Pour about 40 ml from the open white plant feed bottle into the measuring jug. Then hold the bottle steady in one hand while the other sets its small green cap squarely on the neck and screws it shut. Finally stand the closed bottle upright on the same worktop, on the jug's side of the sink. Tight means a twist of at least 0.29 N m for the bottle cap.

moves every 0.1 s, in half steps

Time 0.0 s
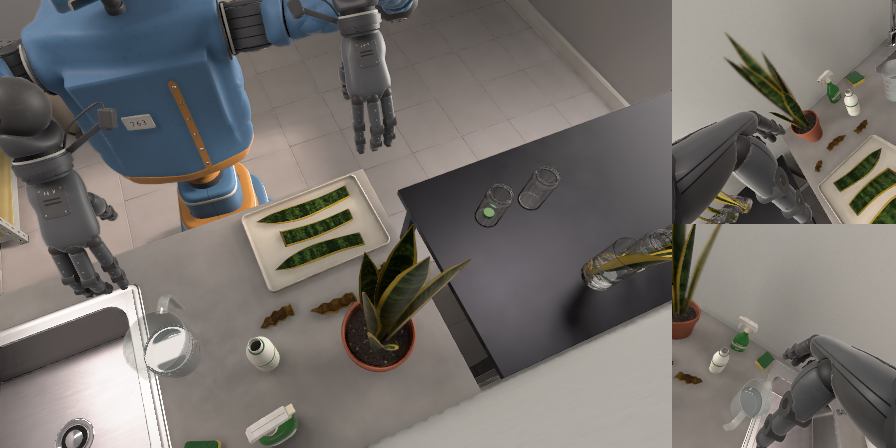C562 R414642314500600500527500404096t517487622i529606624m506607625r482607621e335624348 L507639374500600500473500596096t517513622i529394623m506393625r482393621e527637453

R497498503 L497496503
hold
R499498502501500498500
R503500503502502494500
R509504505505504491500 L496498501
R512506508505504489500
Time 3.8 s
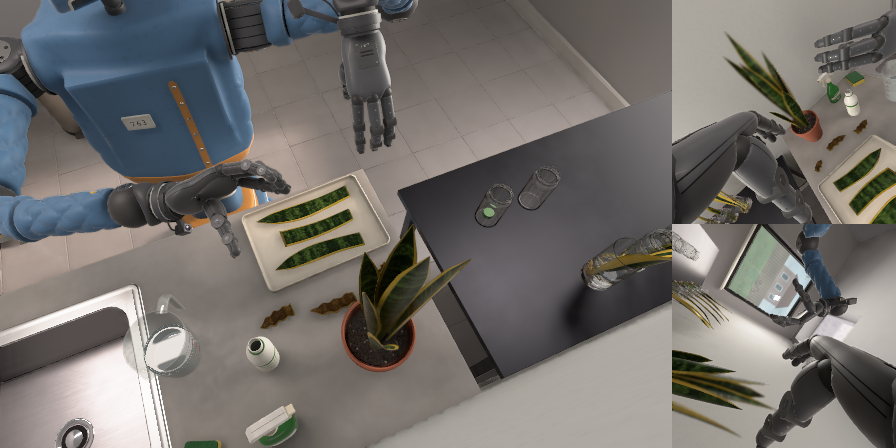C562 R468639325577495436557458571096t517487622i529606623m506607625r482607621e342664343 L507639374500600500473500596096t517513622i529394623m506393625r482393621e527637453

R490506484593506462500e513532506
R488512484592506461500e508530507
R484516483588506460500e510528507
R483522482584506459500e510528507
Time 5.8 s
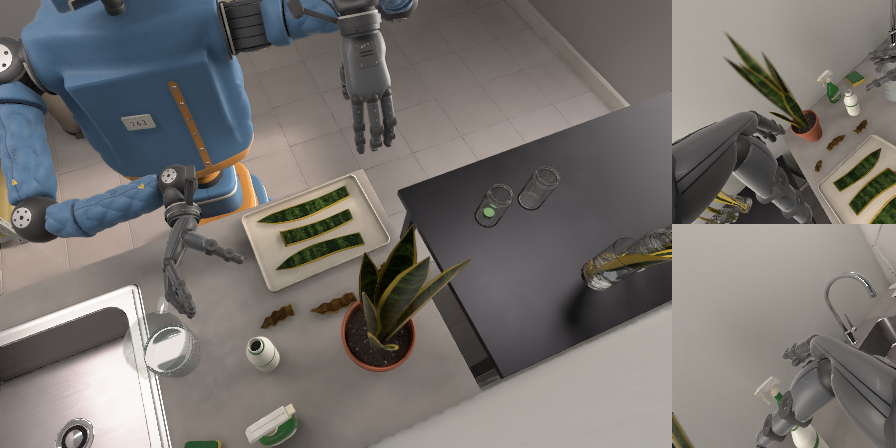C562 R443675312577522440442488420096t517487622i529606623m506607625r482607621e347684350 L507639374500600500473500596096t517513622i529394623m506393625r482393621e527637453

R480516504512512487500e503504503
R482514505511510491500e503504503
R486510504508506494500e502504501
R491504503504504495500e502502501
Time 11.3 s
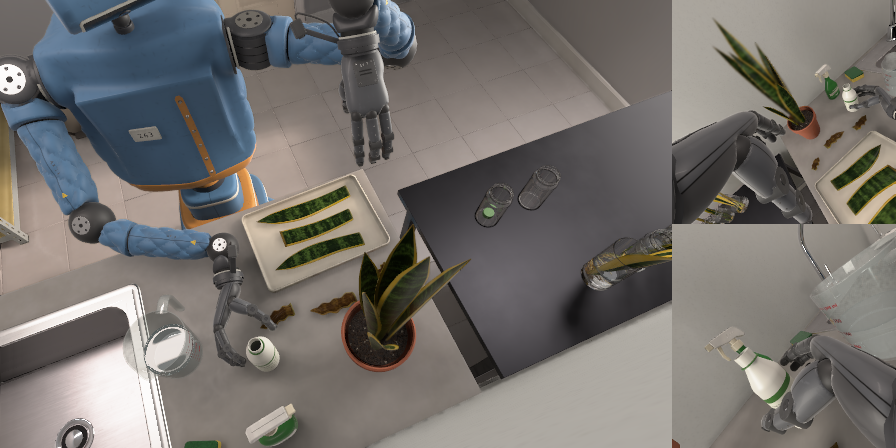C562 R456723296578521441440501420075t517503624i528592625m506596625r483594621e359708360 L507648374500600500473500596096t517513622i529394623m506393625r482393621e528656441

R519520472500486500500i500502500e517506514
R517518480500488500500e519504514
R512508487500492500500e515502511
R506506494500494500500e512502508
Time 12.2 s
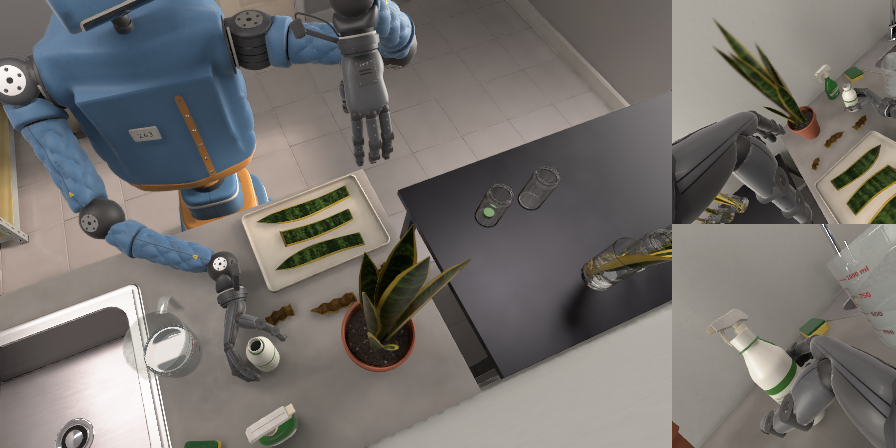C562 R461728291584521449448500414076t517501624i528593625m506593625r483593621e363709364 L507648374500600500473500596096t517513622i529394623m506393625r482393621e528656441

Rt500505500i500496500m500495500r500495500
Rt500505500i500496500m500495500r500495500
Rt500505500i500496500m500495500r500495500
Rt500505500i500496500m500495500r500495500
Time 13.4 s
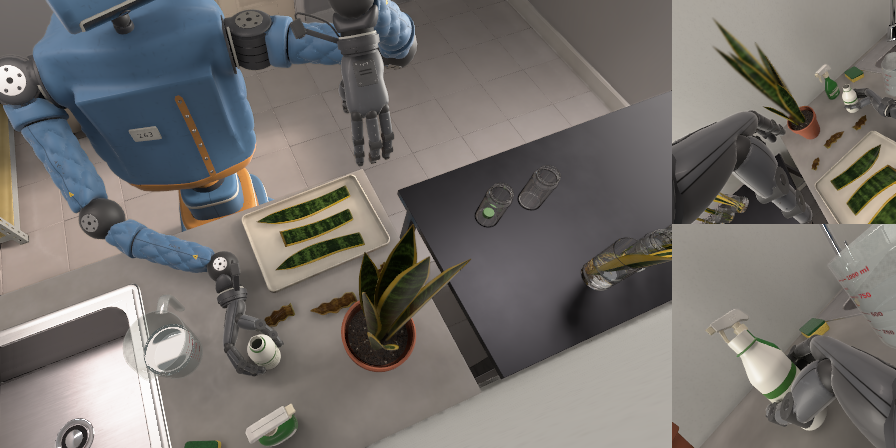C562 R461728291584521449448500415046t517513624i526576625m506575625r485577621e363709364 L507648374500600500473500596096t517513622i529394623m506393625r482393621e528656441

Ri499494500m500501500
Ri499494500
Ri500497500
Rt500512499i500495499m500496499r500498500
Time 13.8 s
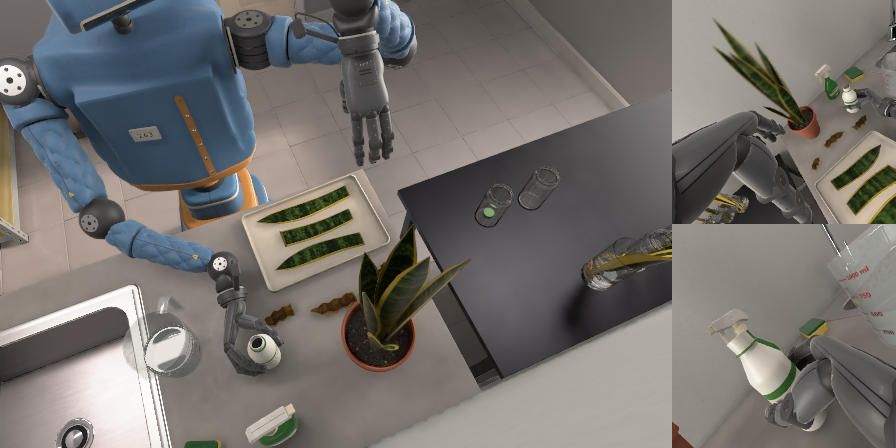C562 R461728291584521449448500415045t517512624i526571625m506576625r485578621e363709364 L507648374500600500473500596096t517513622i529394623m506393625r482393621e528656441

Rt501524496i499489497m500493498r500497499
Rt502531493i499484495m500491497r500496499
Rm500492498r500496499
Rt503529493i499484496m500490498
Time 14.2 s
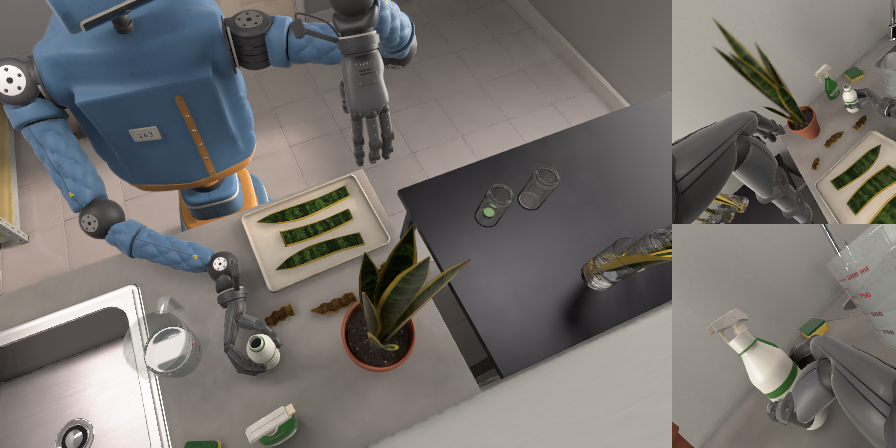C562 R461728291584521449448500415039t517517623i526570624m506574624r485576621e363709364 L507648374500600500473500596096t517513622i529394623m506393625r482393621e528656441

hold
hold
Ri499484496
R497494501
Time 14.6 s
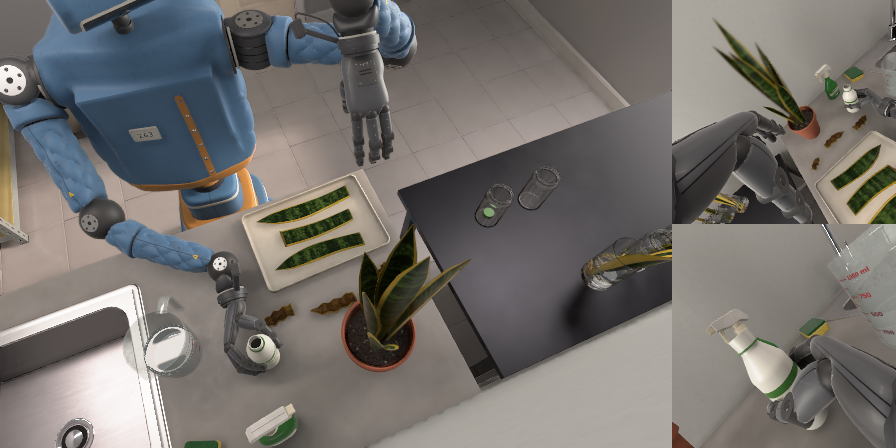C562 R461728291583522449448500415038t517517623i526570624m506574624r485576620e363709364 L507648374500600500473500596096t517513622i529394623m506393625r482393621e528656441

R497490501
R495478503
R492462504e491488487
R491444508e485484481
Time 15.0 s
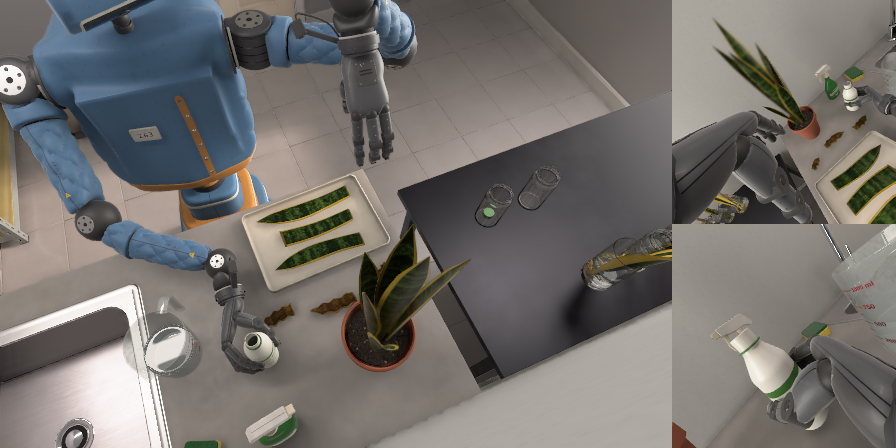C562 R460722291583521449448500415038t517517623i526569624m506574624r485576621e361708362 L507647374500600500473500596096t517513622i529394623m506393625r482393621e528656441

R486426510497500501500e480482477
R479412512496500505500e475480473
R472404510498500508500e472474470
R463402503497500510500e466470467
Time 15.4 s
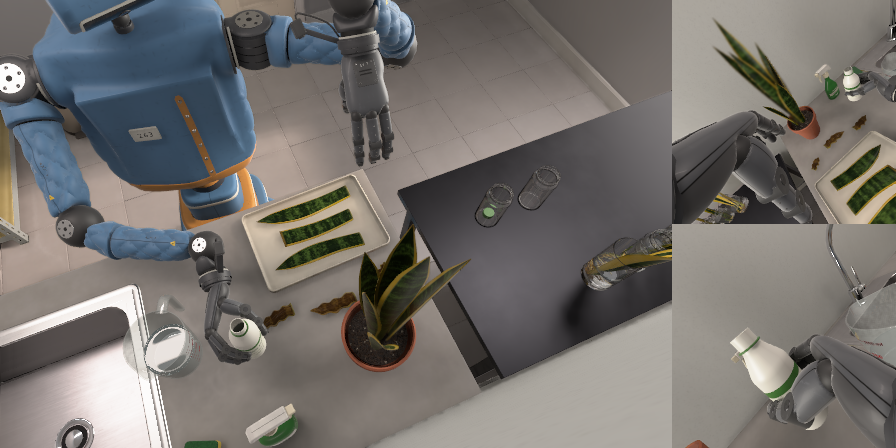C562 R455704293582524449448497415038t517517623i526569624m506573624r485576621e355704356 L507648374500600500473500596096t517513622i529394623m506393625r482393621e528656441

R455404497495500511500e462466467
R444412491494498513500e456464467
R437420489493498517500e447464469
R427436486490498520500e440466471
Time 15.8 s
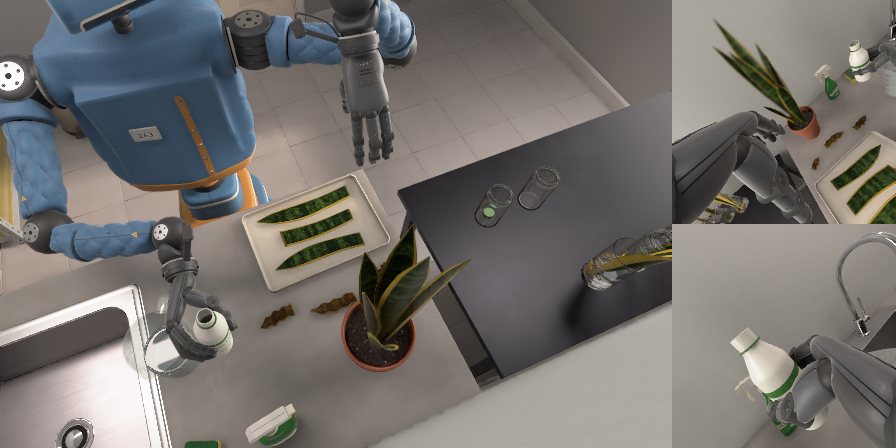C562 R443687291580531448450486415038t517517623i526569624m506573624r485576621e345697349 L507648374500600500473500596096t517513622i529394623m506393625r482393621e528656441

R419452483488498524500e431468474
R414466482487500527500e424470481
R410480480487500529500e421472486
R411488483486498531500e419474492
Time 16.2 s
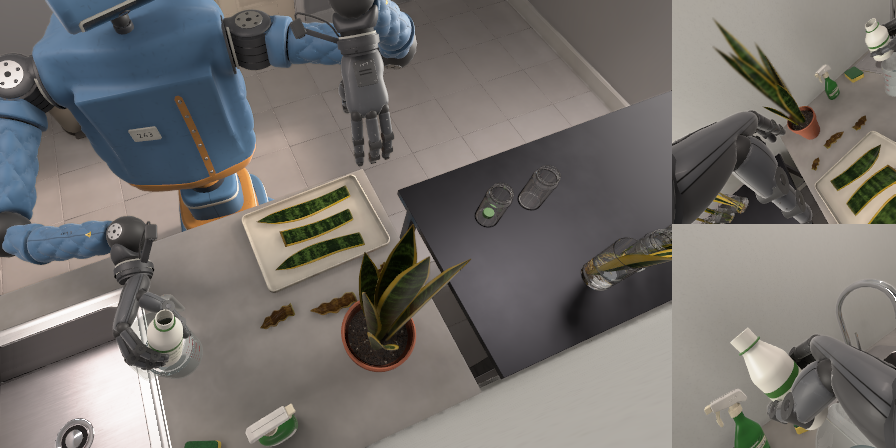C562 R424682286572542445455468417038t517517623i526569624m506573624r485576621e329690345 L507648374500600500473500596096t517513622i529394623m506393625r482393621e528656441

R417496485486498531500e423478497
R422498488486498531500e430478501
R427502492488498532500e436480505
R431504493486498531500e439480508
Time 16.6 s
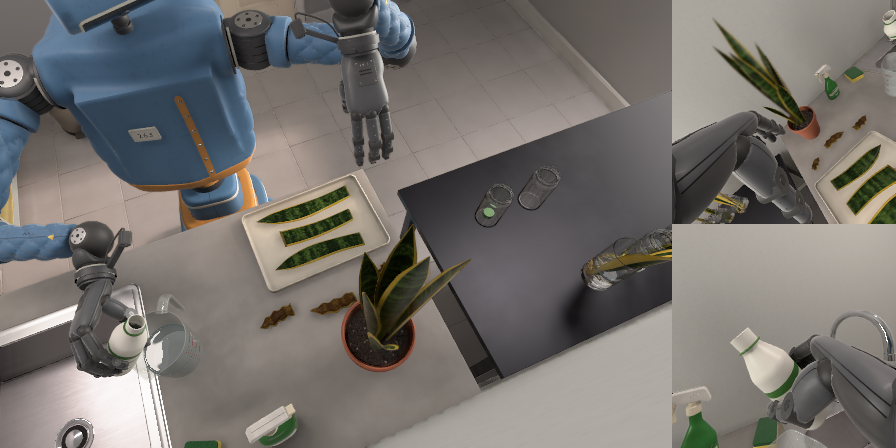C562 R408682283562552441466450420038t517517623i526569624m506573624r485576621e312686345 L507647374500600500473500596096t517513622i529394623m506393625r482393621e528657441

R435508493486498531500e445482510
R437514493486498531500e446484513
R439520496486500531500
R443520495489500530500
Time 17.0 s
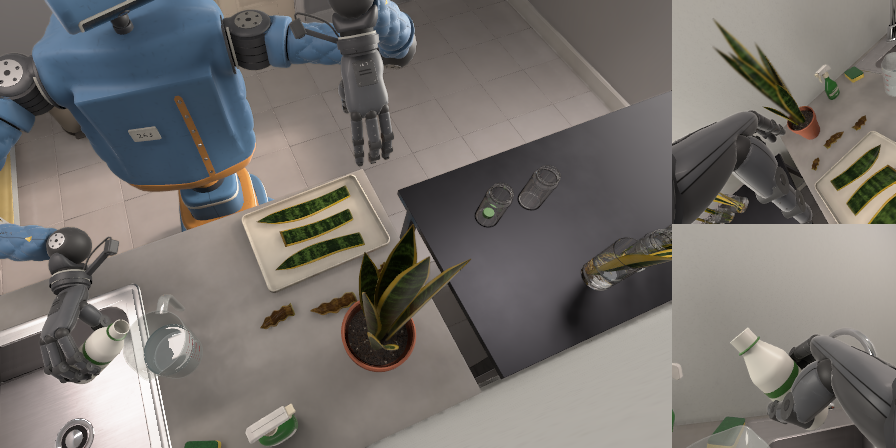C562 R394687281549559436481435426038t517517623i526569624m506573624r485576621e300682348 L507648374500600500473500596096t517513622i529394623m506393625r482393621e528657441

R453520496490498526500
R463518497492498520500
R475514501493500515500
R487506502498500508500
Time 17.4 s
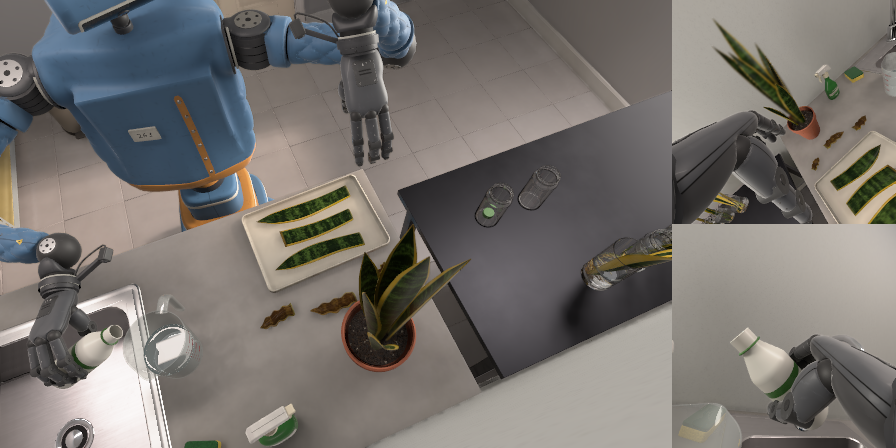C562 R387691280541561433491429430038t517517623i526569624m506573624r485576621e293682350 L507647374500600500473500596096t517513622i529394623m506393625r482393621e528657441

hold
R497496501
hold
hold
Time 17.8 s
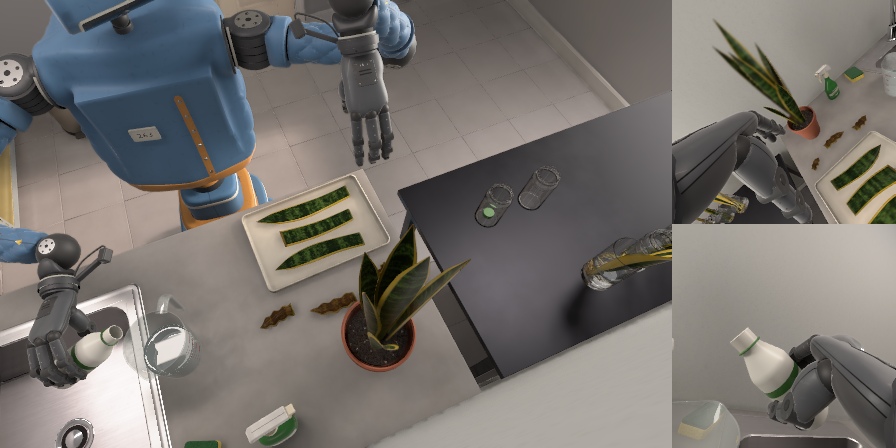C562 R387691280541562433491429430038t517517623i526569624m506573624r485576621e293682350 L507648374500600500473500596096t517513622i529394623m506393625r482393621e528657441

hold
R497500503497500503500
R497506501496500505500
R496514501498500508500
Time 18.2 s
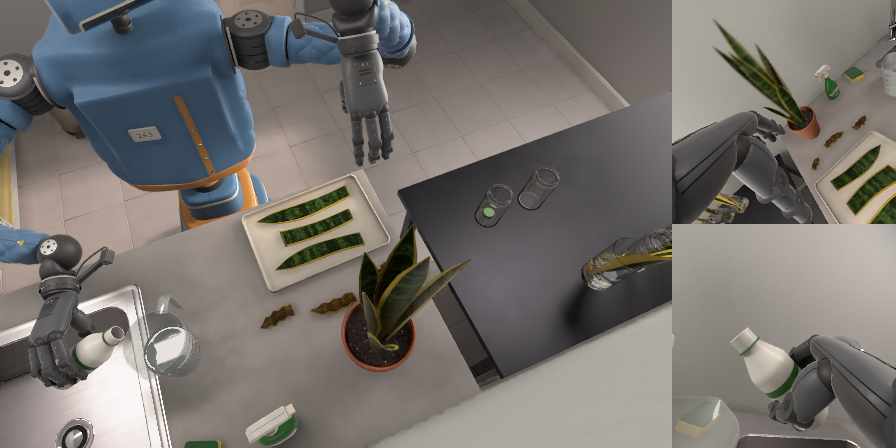C562 R387693280539562432493428431038t517517623i526569624m506573624r485576621e293682351 L507647374500600500473500596096t517513622i529394623m506393625r482393621e528657441

R494518500497502510500e503500499
R492522500494502513500e505502497
R494524500493502517500t502530493i499483496m500490498e503504499
R494520500493500517500
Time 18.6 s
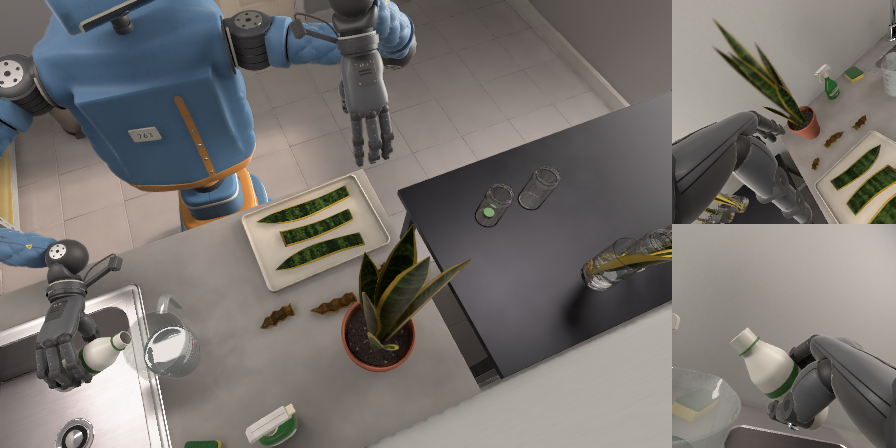C562 R385699279532562429500425434038t517517623i526569624m506573625r485576621e293683350 L507648374500600500473500596096t517513622i529394623m506393625r482393621e528657441

R496510501493500517500
R496502501493500517500
R497498501493500515500
R497494501495500511500
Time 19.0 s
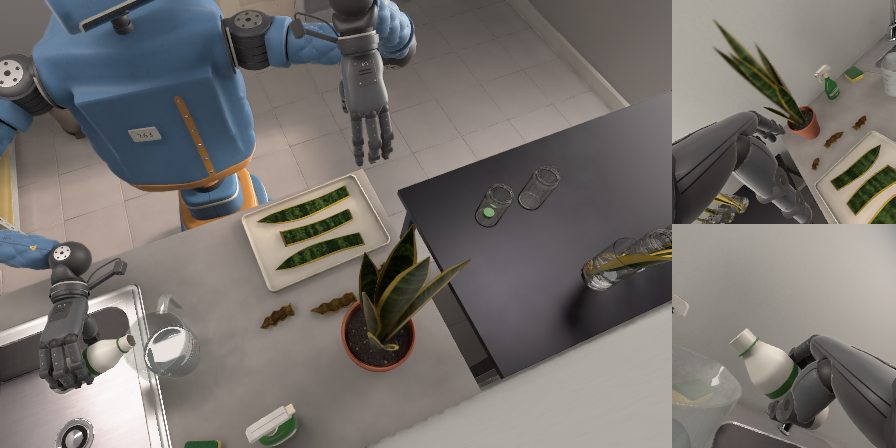C562 R385700279525562425509422438038t516517623i526569625m506573625r485576621e294683350 L507647374500600500473500596096t517513622i529394623m506393625r482393621e528657441

R497494503495500509500
R497494503498500508500
hold
hold
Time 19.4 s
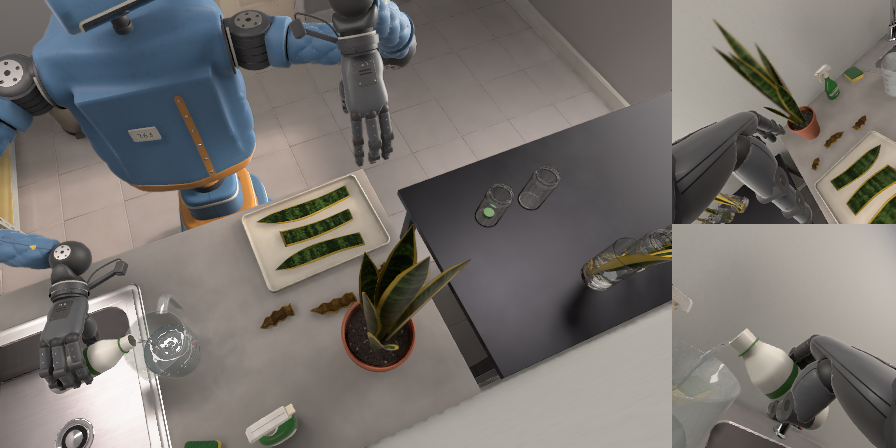C562 R384699279522562424512421439038t516517623i526569625m506573625r485576621e294682350 L507648374500600500473500596096t517513622i529394623m506393625r482393621e528657441

hold
hold
hold
hold
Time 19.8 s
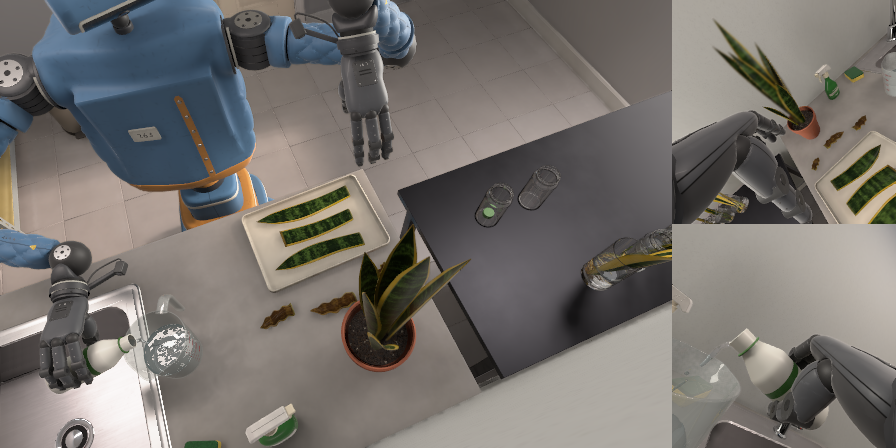C562 R384699279522562425512421439038t516517623i526569625m506573625r485576621e294682350 L507648374500600500473500596096t517513622i529394623m506393625r482393621e528657441

hold
hold
hold
hold
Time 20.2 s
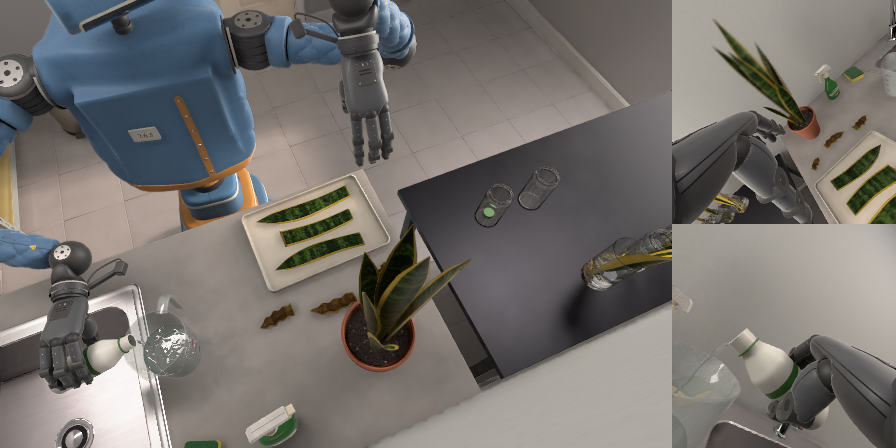C562 R384699279522562425512421439038t516517623i526569625m506573625r485576620e294682350 L507648374500600500473500596096t517513622i529394623m506393625r482393621e528657441

hold
hold
hold
hold
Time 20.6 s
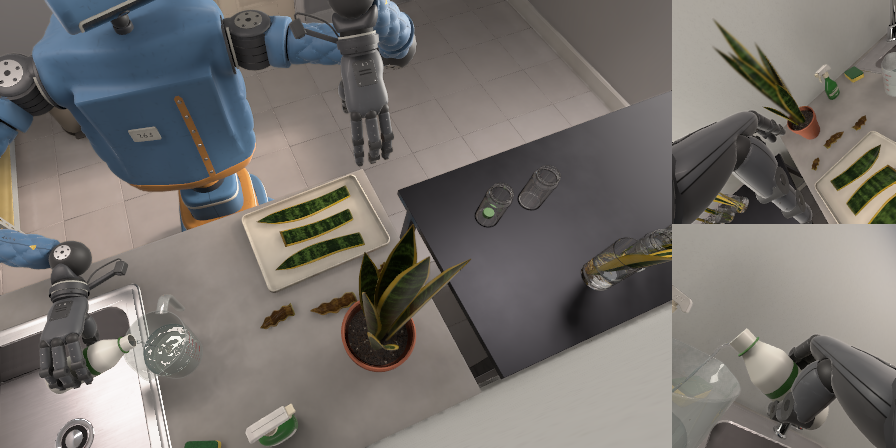C562 R384699279522562425512421439038t516517623i526569625m506573625r485576621e294682350 L507647374500600500473500596096t517513622i529394623m506393625r482393621e528657441

hold
hold
R499496502497500501500
hold
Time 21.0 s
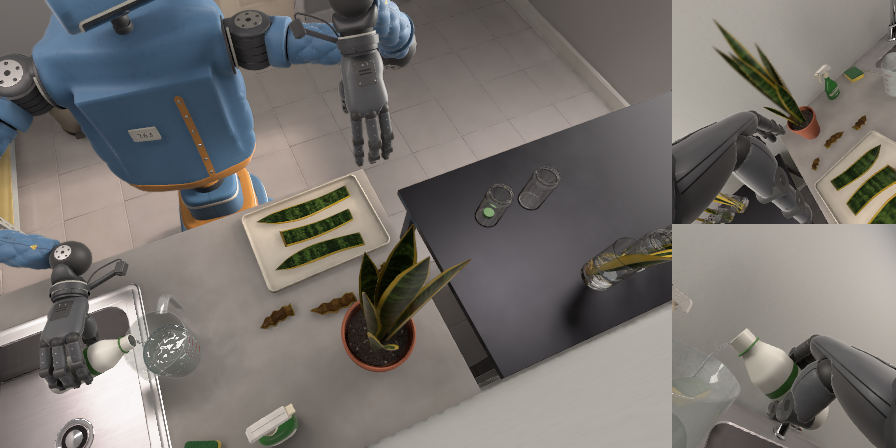C562 R384699279522561424513421440038t516517623i526569625m506573625r485576621e294682350 L507647374500600500473500596096t517513622i529394623m506393625r482393621e528657441

R499496504499500502500
R497494503499500504500
hold
hold
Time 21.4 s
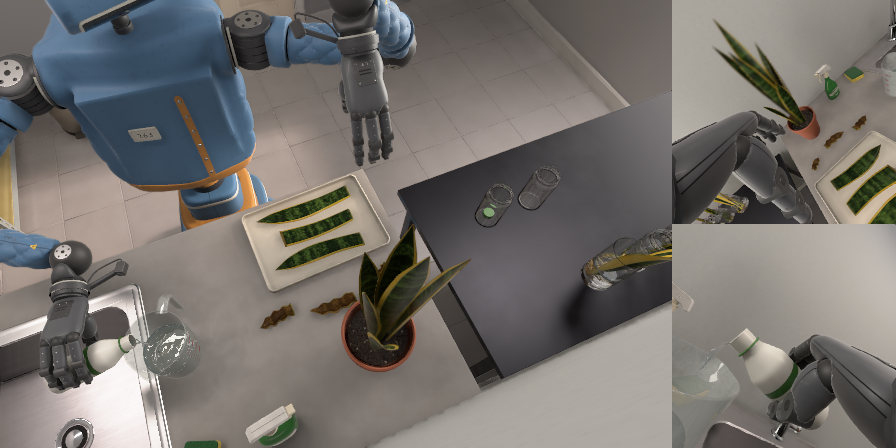C562 R384699279521561424514421441038t516517623i526569625m506573625r485576621e294682350 L507647374500600500473500596096t517513622i529394623m506393625r482393621e528657441

R499496502
hold
hold
hold
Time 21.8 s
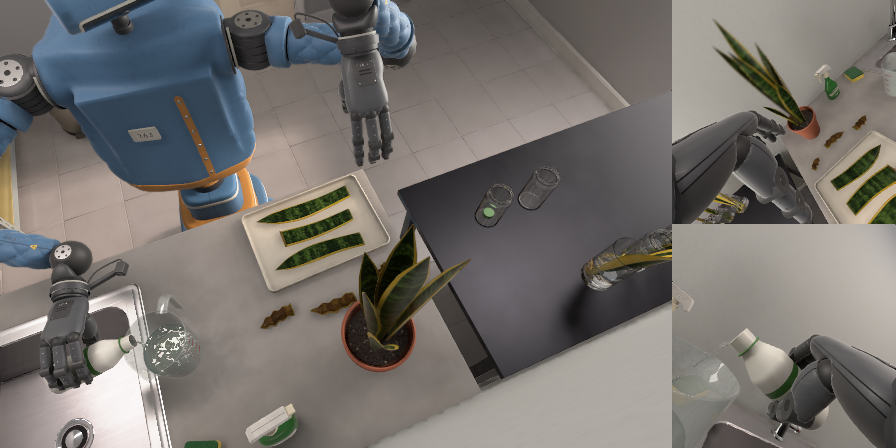C562 R384699279521561424514421441038t516517623i526569625m506573625r485576620e294682350 L507648374500600500473500596096t517513622i529394623m506393625r482393621e528657441

hold
hold
hold
hold
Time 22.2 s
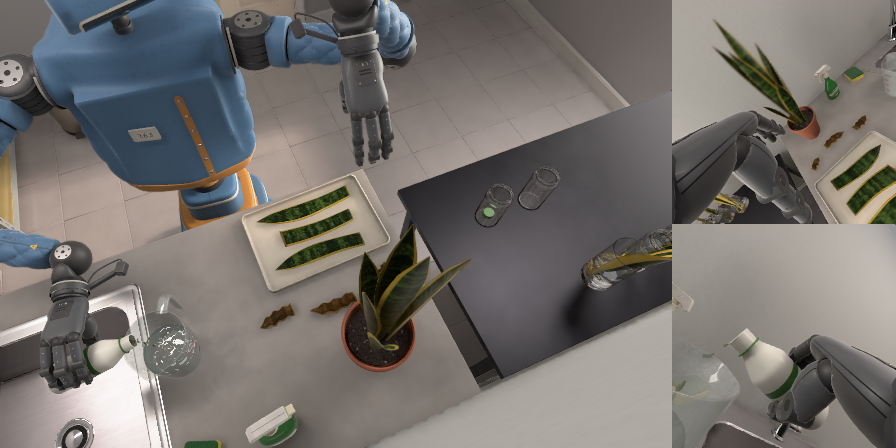C562 R384699279521561424514421441038t516517623i526569625m506573625r485576620e294682350 L507647374500600500473500596096t517513622i529394623m506393625r482393621e528657441

hold
hold
hold
R497496503499500502500
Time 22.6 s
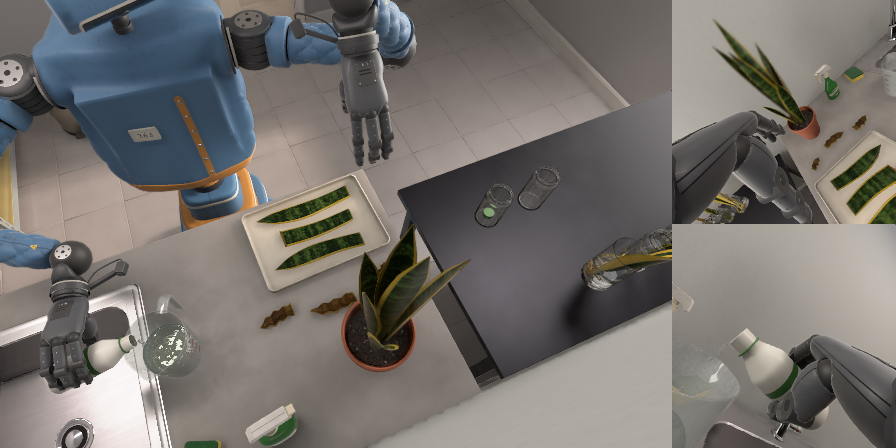C562 R384699279521561424514421441038t516517623i526569625m506573625r485576621e294682350 L507648374500600500473500596096t517513622i529394623m506393625r482393621e528657441

hold
R499496502499500502500
R499496502499500502500
R499494502499500502500
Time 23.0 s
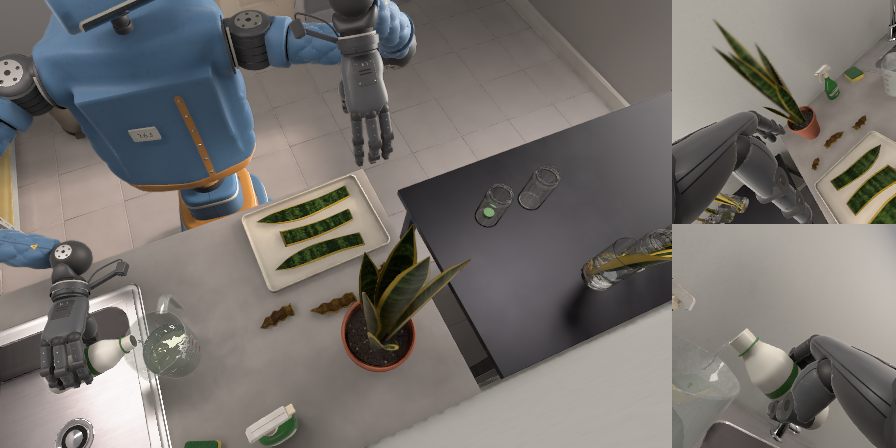C562 R384699279520561423516421441038t516517623i526569625m506573625r485576621e294682350 L507648374500600500473500596096t517513622i529394623m506393625r482393621e528657441

hold
hold
hold
hold
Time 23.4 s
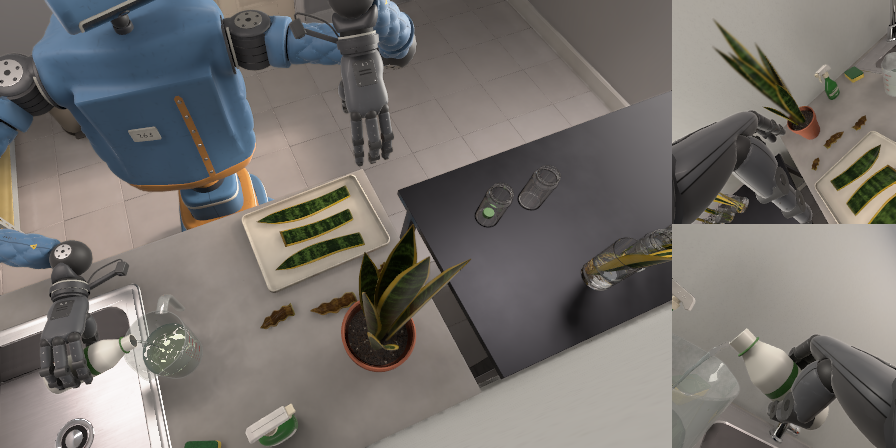C562 R384699279520561423516421441038t516517623i526569625m506573625r485576620e294682350 L507647374500600500473500596096t517513622i529394623m506393625r482393621e528657441

hold
hold
hold
hold
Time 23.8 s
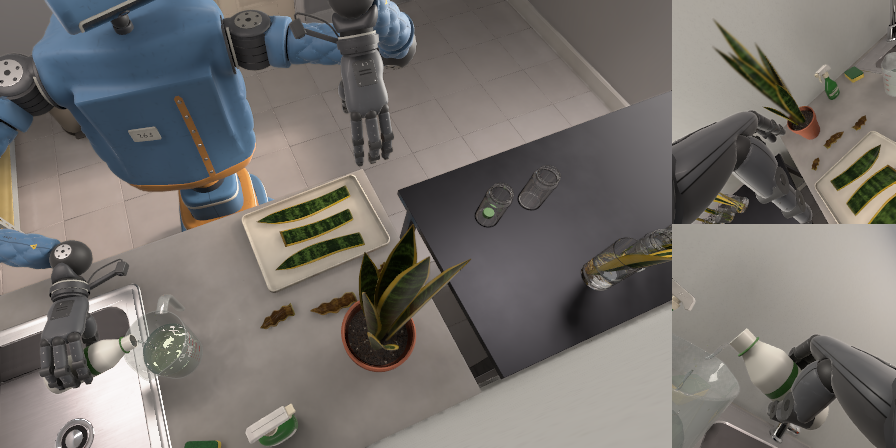C562 R384699279520561423516421441038t516517623i526569625m506573625r485576620e294682350 L507647374500600500473500596096t517513622i529394623m506393625r482393621e528657441

hold
hold
hold
hold
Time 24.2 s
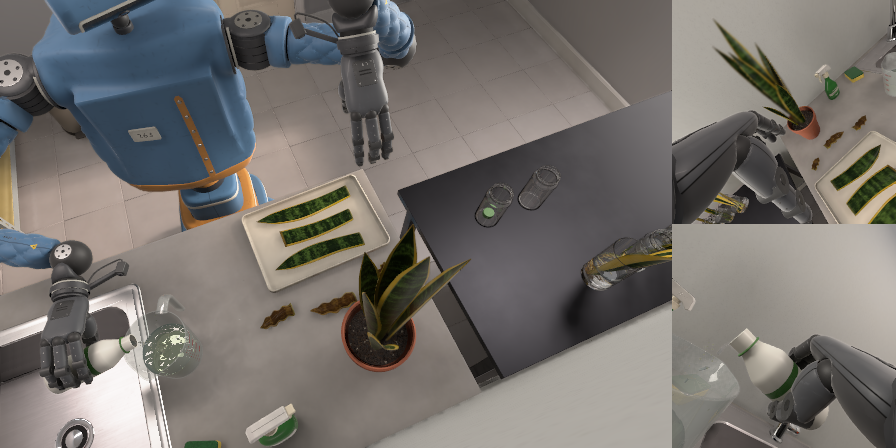C562 R384699279520561423516421441038t516517623i526569625m506573625r485576620e294682350 L507647374500600500473500596096t517513622i529394623m506393625r482393621e528657441

R497498503501500498500
R497498503502500492500
R499498504506500487500
R499496502508500481500e500500500
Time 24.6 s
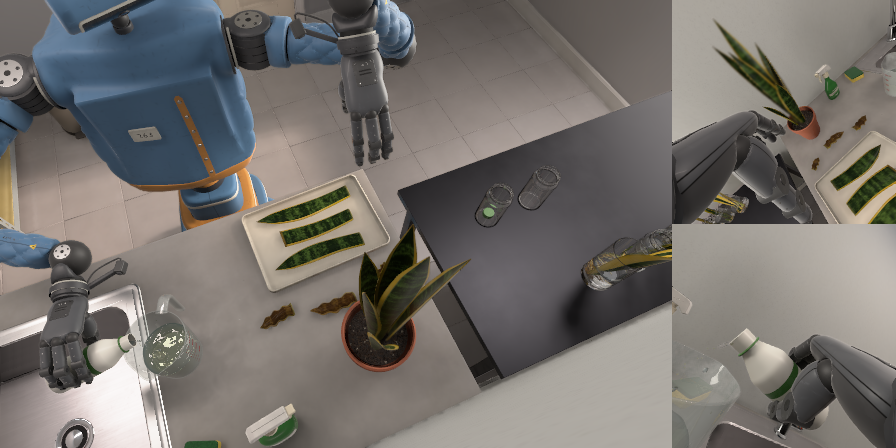C562 R385699279524562425511422439038t516517623i526569625m506573625r485576621e294683350 L507647374500600500473500596096t517513622i529394623m506393625r482393621e528657441

R501488504510500474500
R503476505513500473500
R505470506512498474500
R503466505509498478500
